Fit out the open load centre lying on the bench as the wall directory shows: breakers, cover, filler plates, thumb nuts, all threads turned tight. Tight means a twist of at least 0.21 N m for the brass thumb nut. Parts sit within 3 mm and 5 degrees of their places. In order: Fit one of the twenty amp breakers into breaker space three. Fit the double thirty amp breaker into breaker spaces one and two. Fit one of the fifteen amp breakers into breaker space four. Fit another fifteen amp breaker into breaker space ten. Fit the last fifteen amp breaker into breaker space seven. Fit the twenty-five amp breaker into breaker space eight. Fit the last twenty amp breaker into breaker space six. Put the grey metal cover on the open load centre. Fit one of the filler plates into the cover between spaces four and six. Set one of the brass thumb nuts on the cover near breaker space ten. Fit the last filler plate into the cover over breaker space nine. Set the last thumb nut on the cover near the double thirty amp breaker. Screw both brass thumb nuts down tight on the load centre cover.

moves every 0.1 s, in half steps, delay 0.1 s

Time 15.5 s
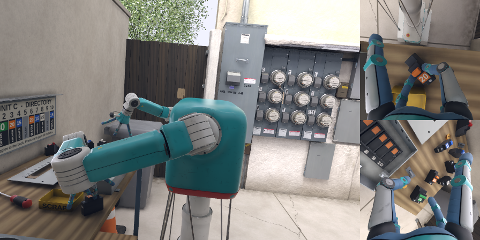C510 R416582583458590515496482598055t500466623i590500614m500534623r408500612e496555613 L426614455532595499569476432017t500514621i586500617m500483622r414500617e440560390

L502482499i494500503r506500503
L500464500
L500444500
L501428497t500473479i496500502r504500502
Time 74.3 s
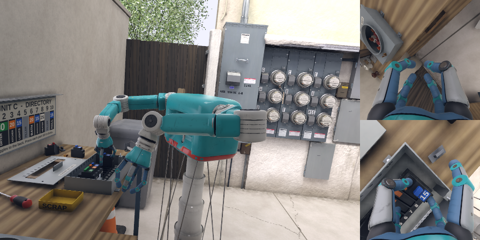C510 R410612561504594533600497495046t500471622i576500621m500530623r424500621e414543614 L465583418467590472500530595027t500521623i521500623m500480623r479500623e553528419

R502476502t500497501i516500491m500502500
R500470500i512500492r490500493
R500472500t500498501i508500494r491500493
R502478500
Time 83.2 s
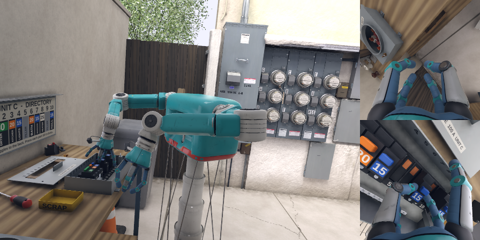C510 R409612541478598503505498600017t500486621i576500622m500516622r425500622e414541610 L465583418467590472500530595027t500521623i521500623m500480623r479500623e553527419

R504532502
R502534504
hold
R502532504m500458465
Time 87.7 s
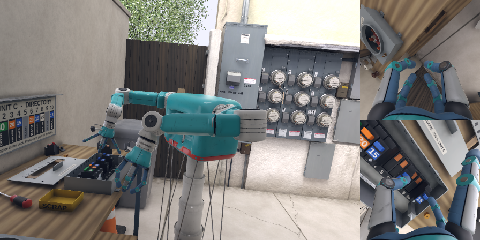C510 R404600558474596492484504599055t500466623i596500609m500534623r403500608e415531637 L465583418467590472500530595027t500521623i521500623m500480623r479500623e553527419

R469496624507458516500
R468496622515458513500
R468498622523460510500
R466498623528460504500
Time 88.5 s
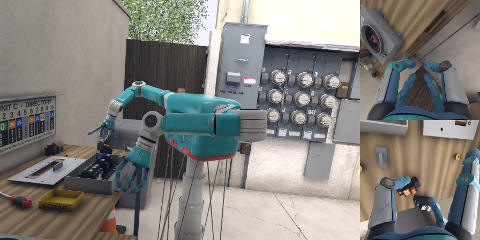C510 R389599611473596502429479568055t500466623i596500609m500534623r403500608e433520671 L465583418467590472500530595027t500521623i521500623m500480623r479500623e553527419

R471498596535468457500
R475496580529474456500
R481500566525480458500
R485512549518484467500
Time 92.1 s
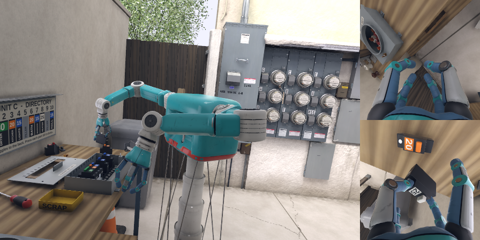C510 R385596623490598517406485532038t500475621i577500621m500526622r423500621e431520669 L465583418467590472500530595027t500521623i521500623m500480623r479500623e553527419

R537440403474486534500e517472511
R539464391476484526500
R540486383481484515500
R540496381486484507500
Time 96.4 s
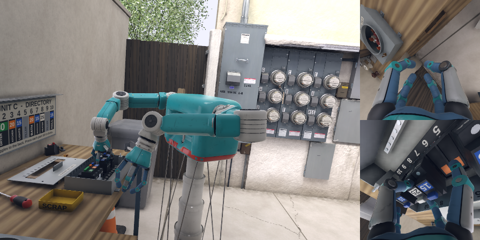C510 R410613548501594533400500504037t500475621i575500621m500526622r424500622e416537599 L465583418467590472500530595027t500521623i521500623m500480623r479500623e553528419

R502486500
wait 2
R502492502
R502496502t500524487m500464478r501500500
R502498502t500509497m500486495
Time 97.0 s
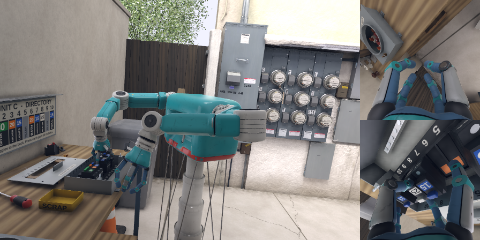C510 R410612548501594533400499504038t500475621i575500621m500526622r424500622e416537599 L465583418467590472500530595027t500521623i521500623m500480623r479500623e553527419

Rt500499500m500501500r499500500
Rt500498500m500502500r499500500
Rt500497500m500503500
hold
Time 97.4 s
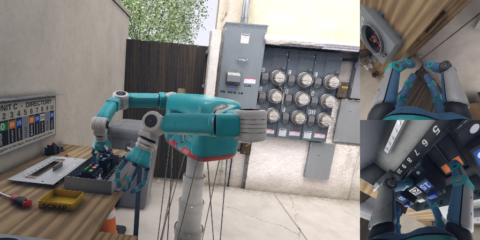C510 R410612548501594533400499504045t500471622i575500621m500530623r423500622e416537599 L465583418467590472500530595027t500521623i521500623m500480623r479500623e553527419

Rt500498500i503500499m500502500r498500499
R502498500i509500496m500502500r491500495
R502496500t500498501i512500494m500502500r489500494
R502486500r491500494
R502476500i507500495r493500495
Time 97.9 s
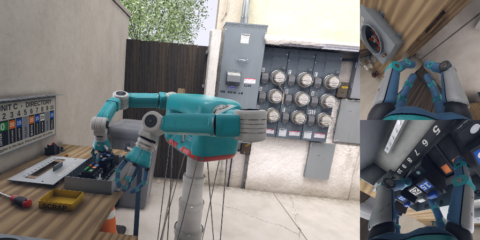C510 R410612548501594533400499504049t500469623i586500616m500532623r414500616e416536599 L465583418467590472500530595027t500521623i521500623m500480623r479500623e553527419

R502472502t500499500i507500495r493500495
R502472502t500499500i507500494r493500495
R502478500i505500497
R502486498i505500496
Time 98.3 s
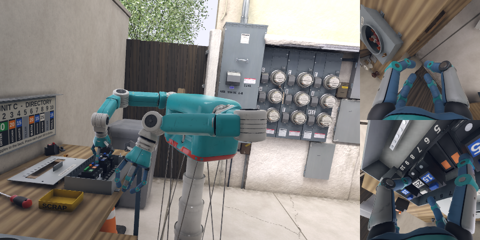C510 R410607548501594533400499504051t500468623i589500614m500532623r406500611e416533600 L465583418467590472500530595027t500521623i521500623m500480623r479500623e553527419

Ri508500494
Ri507500494
Ri508500494
R502496498
R502494498t500498500i509500493m500502500r499500499
R502480500496498500500i509500492
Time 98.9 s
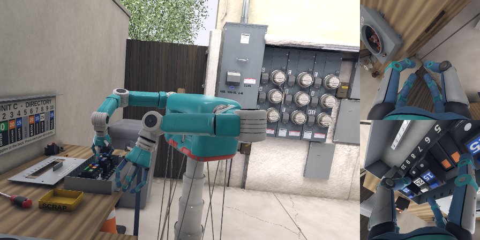C510 R410606548501594534400499504051t500468623i590500614m500533623r406500610e416533600 L465583418467590472500530595027t500521623i521500623m500480623r479500623e553527419

R500466506492498503500i512500489r498500498
R496468524481494509500i513500487
R492482551467490516500i504500496r497500497
R487492577456486523500i499500501e493472653
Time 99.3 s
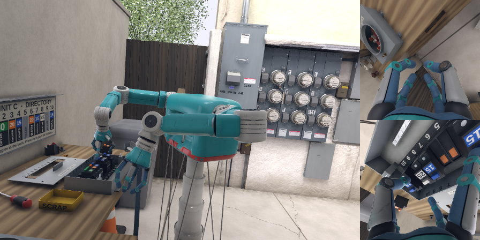C510 R408601553493598520400493500054t500466623i599500605m500534623r406500610e413528613 L465583418467590472500530595027t500521623i521500623m500480623r479500623e553527419

R485494595452484527500
R484494609462482525500i499500501r498500498
R480496622477482520500
R477498626493484511500
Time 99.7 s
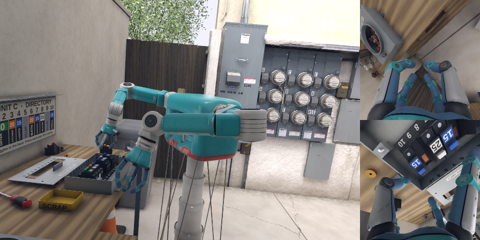C510 R403600575475596490404474493055t500466623i597500608m500534623r406500611e419524649 L465583418467590472500530595027t500521623i521500623m500480623r479500623e553527419

R475498626500484498500
R472498622497482484500r498500498
R474498616490482473500
R477498600484484467500
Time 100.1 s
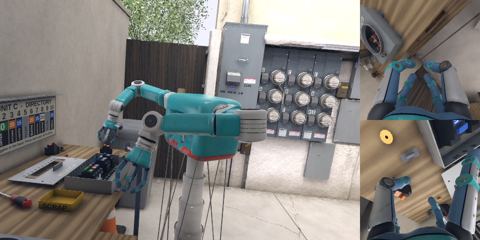C510 R398600601486598483403483481055t500466623i597500608m500534623r407500611e433520671 L465583418467590472500530595027t500521623i521500623m500480623r479500623e553527419

R481500579480486467500r498500498
R486512557482488475500
R491524539485490483500
R497526518491494491500r498500498
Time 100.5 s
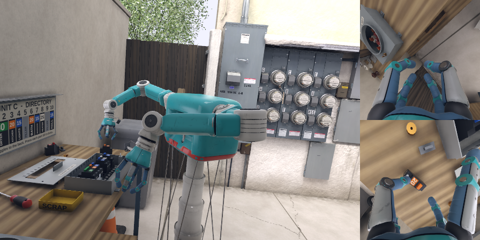C510 R394603614507595469403498475055t500466623i597500608m500534623r408500612e438521677 L465583418467590472500530595027t500521623i521500623m500480623r479500623e553527419

R500522506498498496500
R502512502r498500498
hold
hold
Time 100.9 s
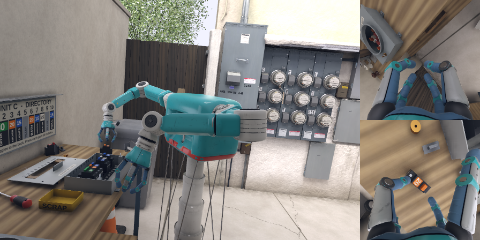C510 R394606615509594468403500474055t500466623i597500608m500534623r410500614e437522676 L465583418467590472500530595027t500521623i521500623m500480623r479500623e553527419

hold
R500510494
R497526488e483510485
R497534492e481514483
R498534498e487514489
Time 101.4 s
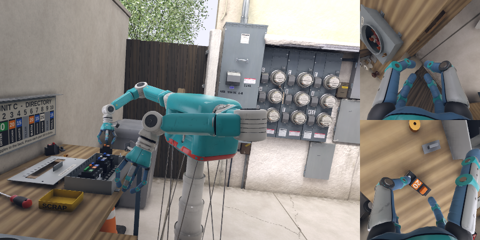C510 R394611613509594468403500474055t500466623i597500608m500534623r410500614e435524674 L465583418467590472500530595027t500521623i521500623m500480623r479500623e553527419

R502526502
R502512500
hold
hold
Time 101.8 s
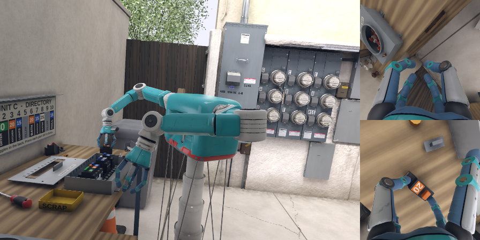C510 R394615613508594468403500474054t500466623i597500608m500534623r410500614e434525673 L465583418467590472500530595027t500521623i521500623m500480623r479500623e553527419

Rt500503501m500496500r494500495
Rt500511501m500489500
Rt500505500m500496500
Rt500515494i498500502m500479492r499500499
R500502502t500525487i496500504m500464479r503500502
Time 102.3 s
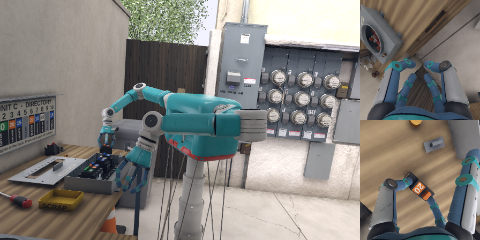C510 R394615613509594468403500474043t500472623i597500608m500529623r405500609e434526673 L465583418467590472500530595027t500521623i521500623m500480623r479500623e553527419

Rt500531480i493500505m500457467r506500504
Rt500530481i494500505m500458469r505500504
Rt500531481i495500504m500457468r505500504
Rt500530482i494500504r506500504
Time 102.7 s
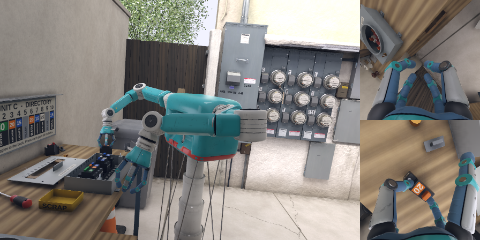C510 R394615613509594468403500474038t500475621i590500614m500526622r410500613e434526673 L465583418467590472500530595027t500521623i521500623m500480623r479500623e553527419

Rr506500504
Ri496500503r506500504
R502496500i495500503r506500503
R502482498r506500503
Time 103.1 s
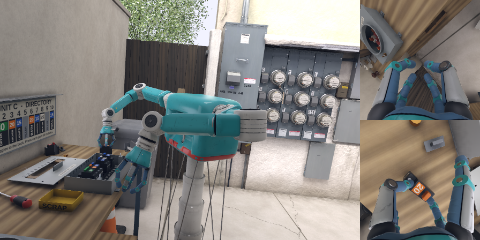C510 R394615613508594468403500474038t500475621i585500617m500526622r417500618e434526673 L465583418467590472500530595027t500521623i521500623m500480623r479500623e553527419

R502464494502500502500i498500501
R505446480505504510500i499500501r505500502
R509432459509508517500i498500501
R516422439514510525500i499500500
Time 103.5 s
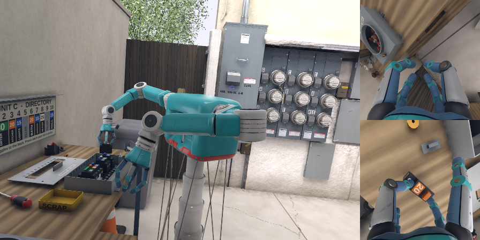C510 R394607610504596471403496476038t500475621i582500620m500526622r423500621e435521674 L465583418467590472500530595027t500521623i521500623m500480623r479500623e553527419

R519416427514512531500i501500499
R520422410512516531500i499500500
R521434400508518528500
R522458388501518518500e445494424
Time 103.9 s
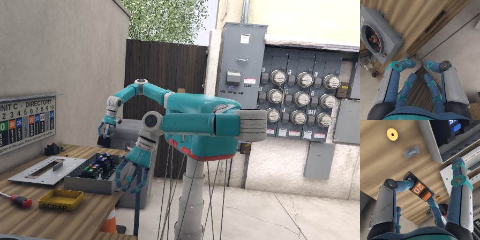C510 R398591593480596482404477483038t500475621i580500620m500526622r425500622e430517667 L465583418467590472500530595027t500521623i521500623m500480623r479500623e553527419

R524482382493516509500i497500501e444498410
R526494382488514499500e447510405
R524496382485512491500e456516409
R522496384483510483500e464520412
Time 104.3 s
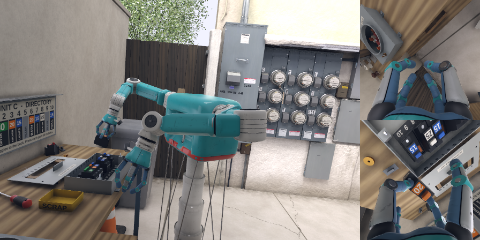C510 R402588571473594481404472494038t500475621i577500621m500526622r425500622e421517652 L465583418467590472500530595027t500521623i521500623m500480623r479500623e553527419

R522498388484510475500e472520416
R519496402486508471500e481516425
R518498417488506471500e486524439
R514506437490504477500e491524453
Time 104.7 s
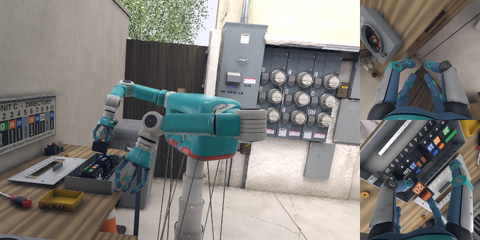C510 R408588545491595472400492504038t500475621i576500621m500526622r425500622e414522630 L465583418467590472500530595027t500521623i521500623m500480623r479500623e553527419

R509516455495502484500
R504520478497502492500
R503518492
R502510502498500500500
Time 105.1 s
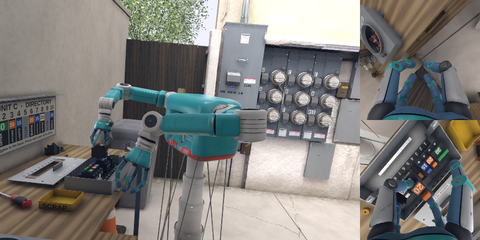C510 R410592536500595469400503507038t500475621i576500621m500526622r425500622e413526624 L465583418467590472500530595027t500521623i521500623m500480623r479500623e553527419

R502500502
hold
hold
hold
R500508502500498502500
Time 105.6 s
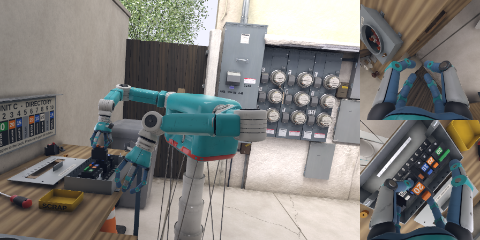C510 R410593536500595468400503507038t500475621i576500621m500526622r425500622e413527625 L465583418467590472500530595027t500521623i521500623m500480623r479500623e553527419

R498522504500498506500
R500538504502498504500
R502548502
R500550500
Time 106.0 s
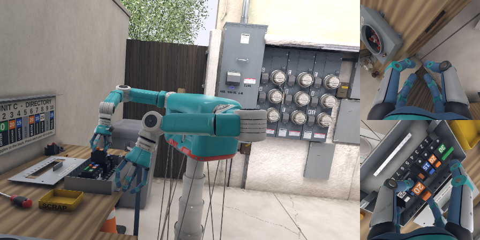C510 R409598537499595469400500505038t500475621i576500621m500526622r425500622e413529624 L465583418467590472500530595027t500521623i521500623m500480623r479500623e553527419

R500546500
R500536502
R502530502
R502526502
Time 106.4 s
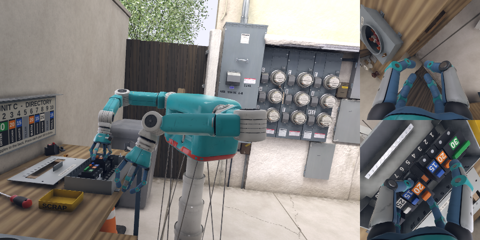C510 R409609537499595469400501505038t500475621i576500621m500526622r425500622e413536623 L465583418467590472500530595027t500521623i521500623m500480623r479500623e553527419

R502526502
R500526502
R500536504
R500540504502500500500
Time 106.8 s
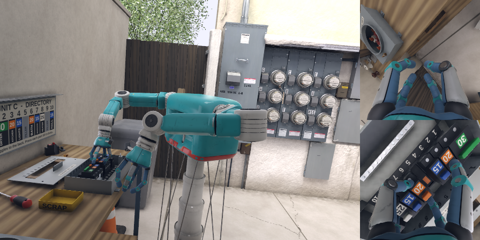C510 R409612536498594467400500505037t500475621i576500621m500526622r425500622e413538622 L466583418467590472500530595027t500521623i521500623m500480623r479500623e553527419

R500540504
R500542504
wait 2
R500530504
R500516504
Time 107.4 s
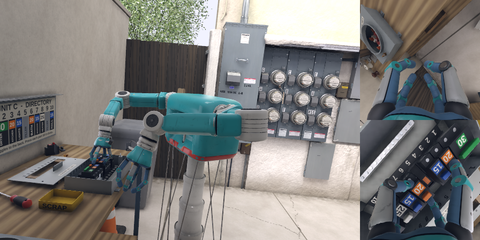C510 R409613536498594467400500505037t500476620i576500621m500527621r425500622e413538623 L466583418467590472500530595027t500521623i521500623m500480623r479500623e553527419

R500504502
R500492502
R502486502
R502486502
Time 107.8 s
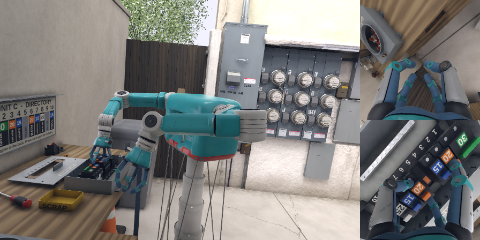C510 R409612536499595468400501505038t500475621i576500621m500526622r425500622e413538623 L465583418467590472500530595027t500521623i521500623m500480623r479500623e553527419

R502486502
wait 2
R502492502
R502498502t500524487i499500500m500465479
Rt500509497i499500500m500486495
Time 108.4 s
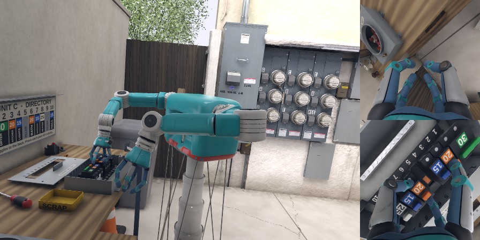C510 R409612536499595468400500505038t500475621i576500621m500526622r425500622e413538623 L465583418467590472500530595027t500521623i521500623m500480623r479500623e553527419

Rt500499500i501500500m500501500
Rt500498500i501500500m500502500
Rt500497500m500502500
hold
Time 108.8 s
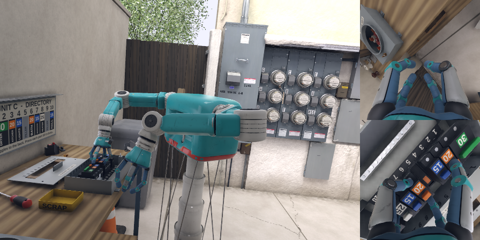C510 R409612537499595468400500505043t500472622i576500621m500529623r425500622e413538623 L465583418467590472500530595027t500521623i521500623m500480623r479500623e553527419

Ri501500499m500502500r499500499
hold
R502496500
R502488500i501500500r499500500
R502476500i505500498r495500498
R500470502t500498501i509500495m500501500r489500494
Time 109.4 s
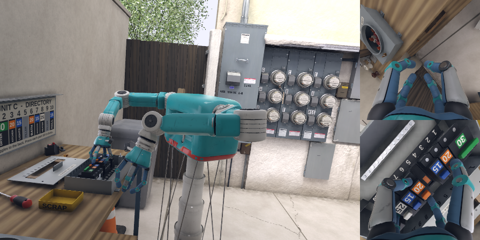C510 R409611536499595468400500505047t500471622i578500621m500531623r423500621e413537623 L465583418467590472500530595027t500521623i521500623m500480623r479500623e553527419

R502470502t500497501i511500493r486500492
R502480500i511500493m500501500r489500493
R502488500i508500494r494500496
Ri506500495r494500496
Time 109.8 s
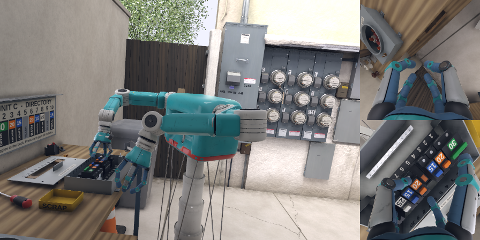C510 R409606536499595468400500505050t500468623i591500613m500532623r413500616e413534623 L465583418467590472500530595027t500521623i521500623m500480623r479500623e553527419

Ri504500497r493500495
Rr492500494
Rr492500494
R502494504r491500493
R502480504r490500492
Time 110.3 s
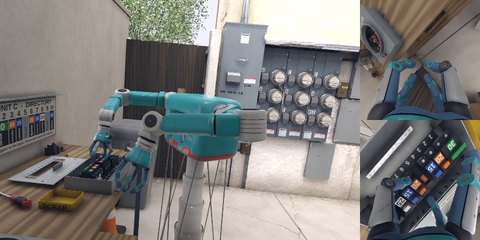C510 R409606536499595468400500505050t500468623i595500610m500532623r413500615e413534624 L465583418467590472500530595027t500521623i521500623m500480623r479500623e553527419

R502462504r489500491
R502446504r488500490e502464504
R502440502r494500495
R502452500t500499500i501500499r499500500
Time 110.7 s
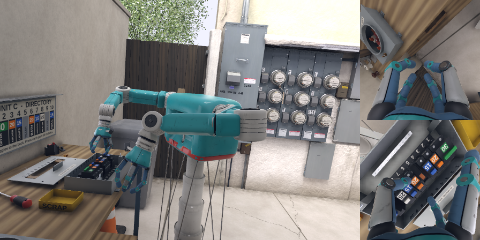C510 R409596537498595468400500505050t500468623i595500610m500532623r401500606e413528625 L465583418467590472500530595027t500521623i521500623m500480623r479500623e553527419

R502468500m500501500r502500502
R500482500
hold
hold
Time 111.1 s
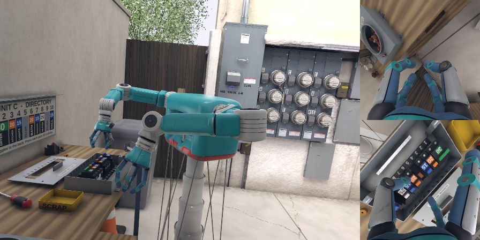C510 R409592537499595469400500505052t500467623i596500609m500533623r403500608e413526625 L465583418467590472500530595027t500521623i521500623m500480623r479500623e553527419

hold
E498500
E482500
E458500
E438500
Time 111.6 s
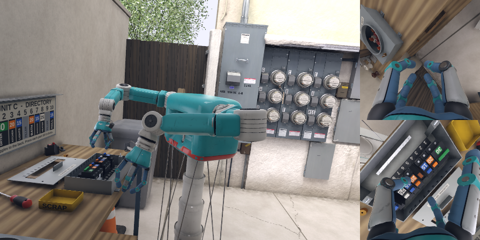C510 R409592536498595469400500505052t500467623i596500609m500533623r403500608e413526625 L465583418467590472500530595027t500521623i521500623m500480623r479500623e553527419

E436500
E455500
hold
hold
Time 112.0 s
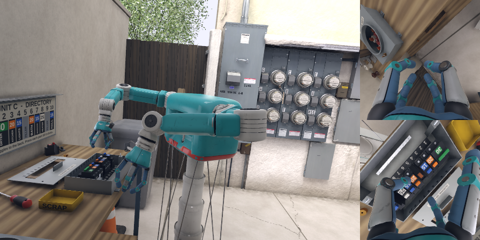C510 R409592536498595469400500505052t500467623i596500609m500533623r403500608e413526625 L465583418467590472500530595027t500521623i521500623m500480623r479500623e553527419

hold
hold
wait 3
B500500504
B499500510
